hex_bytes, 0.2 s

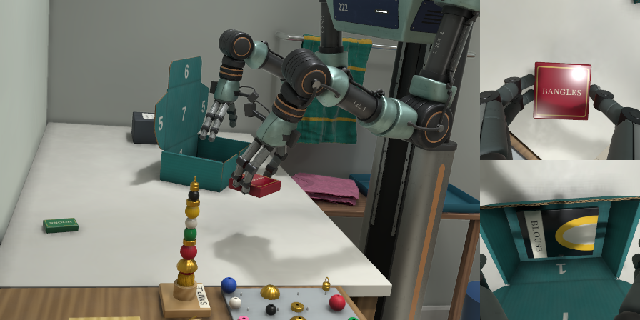R -14 356 1519, -7 100 0, -30 -2 -95, 126, tips 0 -99 128, 12 99 131, -12 98 131. L 66 342 1112, -28 94 20, 59 0 81, 69, tips 0 46 145, 12 -40 147, -12 -40 147. Base. Camera 1270, 3 27 96, 99 -11 0

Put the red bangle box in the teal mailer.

80080080080080080000080080080080080080080080080080080080080080080090B8008008008008008008008008007FE8067F6
